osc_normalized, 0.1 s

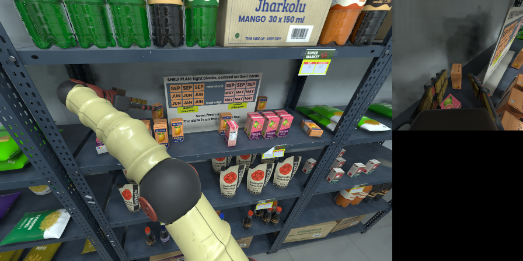R 746 278 109, 63 -63 -46, -70 -71 0, 58. Base. Head -10 32. Camera 66 181 397, 83 -15 -53, -17 -98 0

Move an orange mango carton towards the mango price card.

[0.021, -0.004, -0.019, -0.004, -0.013, -0.042, 0.12, 0.000, 0.000, 0.000, 0.000, 0.000]
